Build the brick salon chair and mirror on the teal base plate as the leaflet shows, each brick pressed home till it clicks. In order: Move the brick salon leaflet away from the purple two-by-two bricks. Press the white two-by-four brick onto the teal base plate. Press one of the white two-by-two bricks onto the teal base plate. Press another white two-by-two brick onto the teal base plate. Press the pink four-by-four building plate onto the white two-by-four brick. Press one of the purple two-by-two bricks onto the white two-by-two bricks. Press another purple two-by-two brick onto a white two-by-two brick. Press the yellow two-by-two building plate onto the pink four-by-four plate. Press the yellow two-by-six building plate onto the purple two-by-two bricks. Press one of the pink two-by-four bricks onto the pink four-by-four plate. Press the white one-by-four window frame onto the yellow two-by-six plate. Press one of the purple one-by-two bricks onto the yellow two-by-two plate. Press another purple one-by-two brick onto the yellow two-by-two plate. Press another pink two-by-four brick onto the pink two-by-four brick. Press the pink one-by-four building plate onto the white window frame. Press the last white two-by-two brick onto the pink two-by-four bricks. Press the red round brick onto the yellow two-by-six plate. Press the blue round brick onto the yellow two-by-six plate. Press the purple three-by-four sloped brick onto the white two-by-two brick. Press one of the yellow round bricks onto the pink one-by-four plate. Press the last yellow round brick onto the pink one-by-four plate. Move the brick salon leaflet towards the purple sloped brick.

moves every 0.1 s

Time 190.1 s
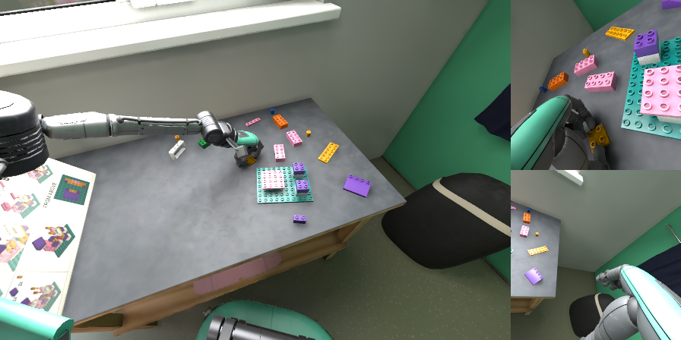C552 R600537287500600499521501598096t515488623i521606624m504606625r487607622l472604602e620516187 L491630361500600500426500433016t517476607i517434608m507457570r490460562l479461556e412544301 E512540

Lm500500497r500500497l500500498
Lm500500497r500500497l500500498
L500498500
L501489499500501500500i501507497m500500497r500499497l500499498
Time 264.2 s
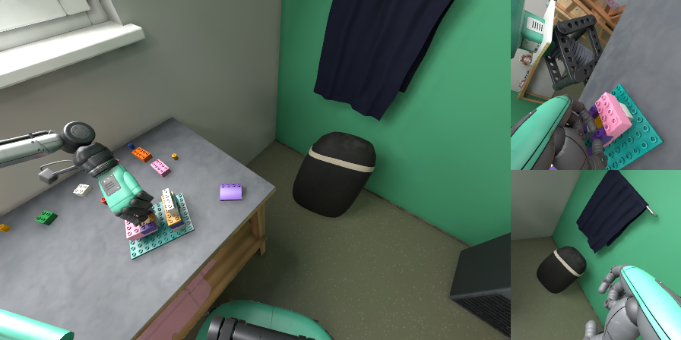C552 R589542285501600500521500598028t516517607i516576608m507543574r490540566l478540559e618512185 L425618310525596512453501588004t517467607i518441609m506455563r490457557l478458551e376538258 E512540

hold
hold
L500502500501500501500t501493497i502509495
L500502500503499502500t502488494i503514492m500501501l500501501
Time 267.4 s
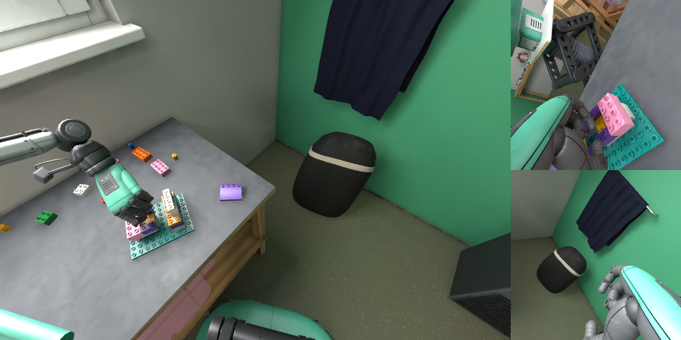C552 R589542285501600500521500598028t516517607i516576608m507543574r490540566l478540559e618512184 L425616309523596515452498588006t517468606i518438608m506456574r490460566l478461559e376537256 E512540

hold
Li500505500
hold
Lt500499500i500505500
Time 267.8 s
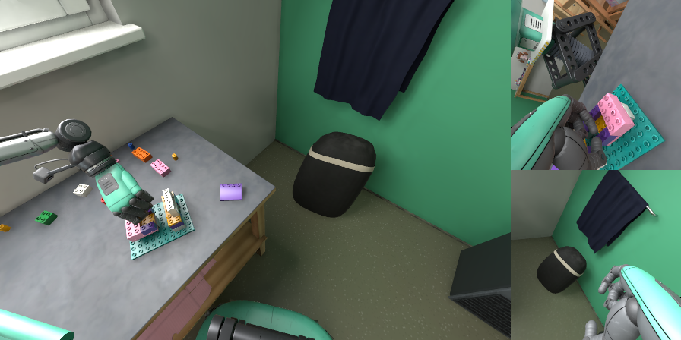C552 R589542285501600500521500598028t516517607i516576608m507543574r490540566l478540559e618512184 L425616309523596515452498588000t517464606i518443608m507456574r490460566l478461560e376537256 E512540

Lt501498500i501505500
Lt500497500
Lt500497500
Lt500496500
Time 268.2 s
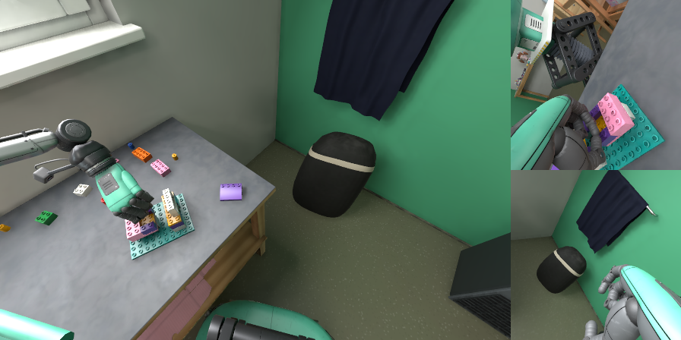C552 R589542285501600500521500598028t516517607i516576608m507543574r490540566l478540559e618512184 L425616309523596515452498588000t517462607i519448608m507456574r490460566l478461560e376537256 E512540

L500501500t500496500
L500504500t500499499i500503499
L500506499t500498498i500504498m500500497r500499498l501499498
L500506499r500500497
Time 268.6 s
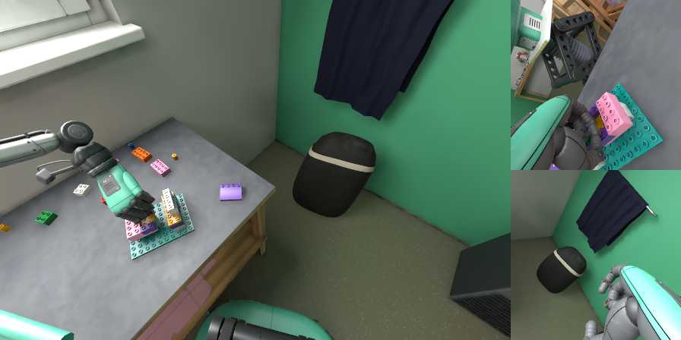C552 R589542285501600500521500598028t516517607i516576608m507543574r490540566l478540559e618512184 L425618310523596515452498588000t517460606i519449608m507456574r490460565l478461559e376538256 E512540

L499506500t501495498i501505497m500500497r500500497l501500497
L499507500t502489494i502510493m500500497r500500497l500500498
L499508500t503483490i503515489m500500497r500500497l500500498
Li503515490m500500497r500500497l500500498
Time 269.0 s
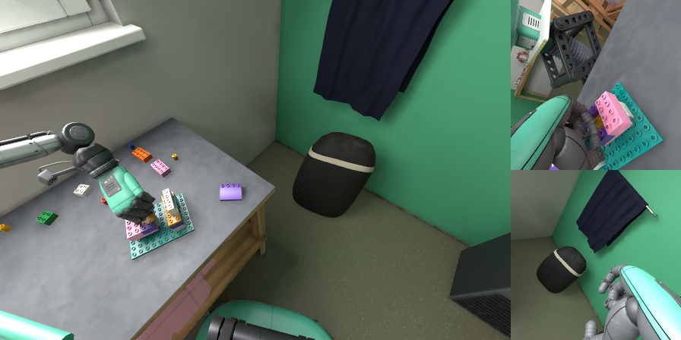C552 R589542285500600500521500598028t516517607i516576608m507543574r490540566l478540559e618512185 L425618310523596516452497588000t517460605i520449606m507456569r490460561l479460556e376538257 E512540

L499506499t503485492i503513492r500500499
L499503499t501492497i501506497m500500502r500500502l501500501
L499499500t500502501i499495501l500500502
L499496500t501505502i499491502
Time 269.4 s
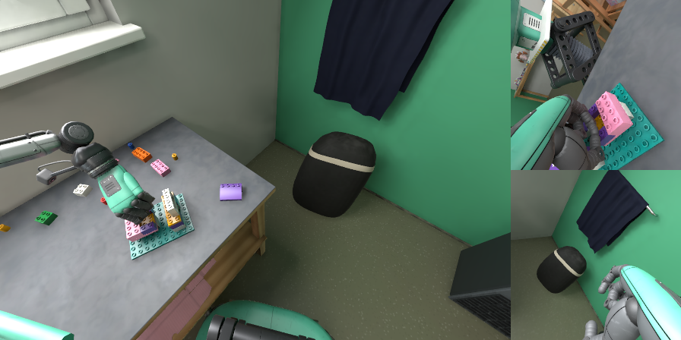C552 R589542285500600500521500598028t516517607i516576608m507543574r490540566l478540559e618512184 L425618309523596515452498588000t517460605i519447607m507456570r490460562l479460556e376537256 E512540

L499490499t500506501m500500502r500500502l500500502
L500485499t500504501m500500502r500500502
L500483500m500500502r500500502l500500502
L500482500m499500503r500500502
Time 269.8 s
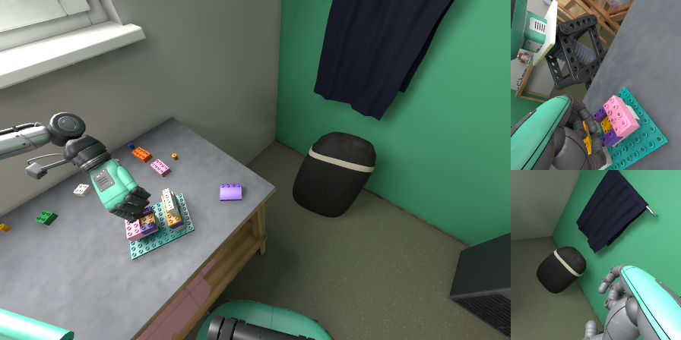C552 R589542285501600500521500598028t516517607i516576608m507543574r490540566l478540559e618512185 L425612309523596515452497588002t517465606i519441608m507456572r490460564l479461558e375537255 E512540

L500486500l500500501
Lm500500501
hold
hold
Lt500501501i499499502
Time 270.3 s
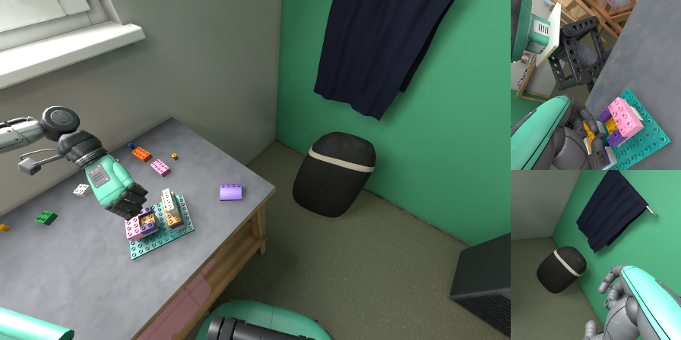C552 R589542285501600500521500598028t516517607i516576608m507543574r490540566l478540559e618512184 L425609309523596515452498588002t517465607i519440608m506456574r490460566l478461559e375536253 E512540

L500500500t500507508i497490511
Lt500522517i496473517
Lt501535516i497463512
Lt500536508i500468503
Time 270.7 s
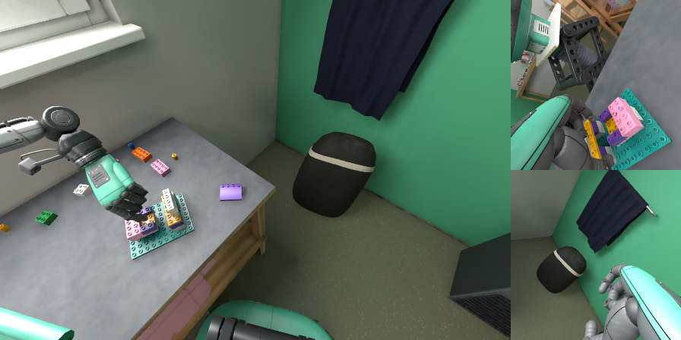C552 R589542285501600500521500598028t516517607i516576608m507543574r490540566l478540559e618512184 L425609309523596515452498588047t518493625i514407626m506456574r490460566l478461559e375536253 E512540

Lt498526500i501483499
Lt497513498i501492499
hold
hold
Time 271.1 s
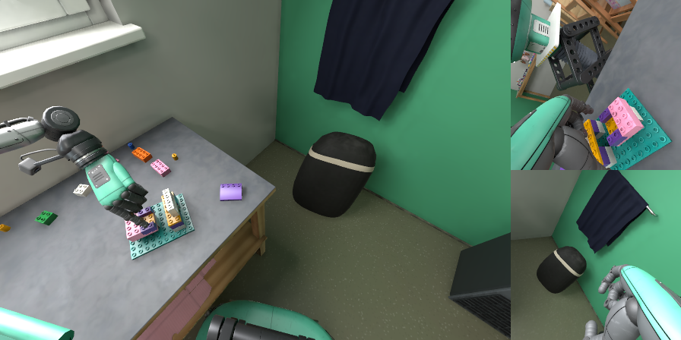C552 R589542285501600500521500598028t516517607i516576608m507543574r490540566l478540559e618512184 L425609309523596515452498588071t515512623i515395624m506456574r490460566l478461559e375536254 E512540

L500491503500496501500
L499484508499491501500t500493502i500503501
L498486514498483502500t500487501i500508501
L497492519498475503500t500485501i500512501
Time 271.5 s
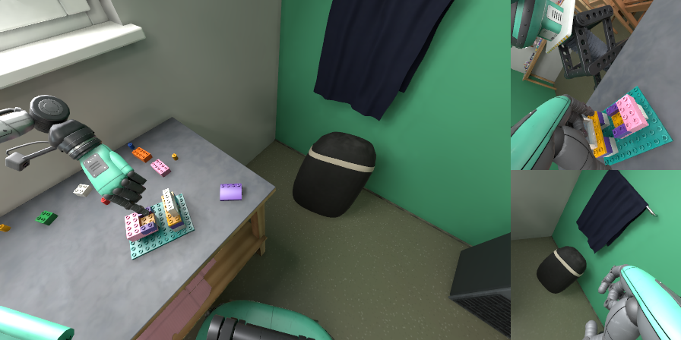C552 R589542285501600500521500598028t516517607i516576608m507543574r490540566l478540559e618512185 L424604314518597517436498577058t515503625i515403626m506456574r490460566l478461559e375536253 E512540

L497497522497471503500t500489500i500510500
L497500524497470502500t500490500
L497503524497470502500t500488500i500507499
L497504523496470502500t500488500i500511500
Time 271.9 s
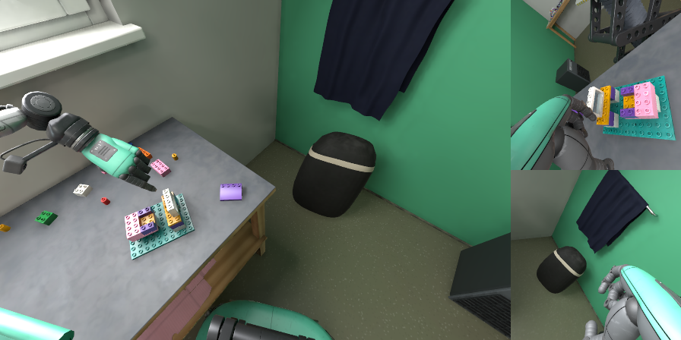C552 R589542285501600500521500598028t516517607i516576608m507543574r490540566l478540559e618512184 L423604324506598517409498542039t515488625i515413625m506456574r490460566l478461559e375536253 E512540

L497504523496470501500i500511500
L497504524496470501500t500498500i500505500
L497504524496470500500t500499500i500505500
L497504524497470500500
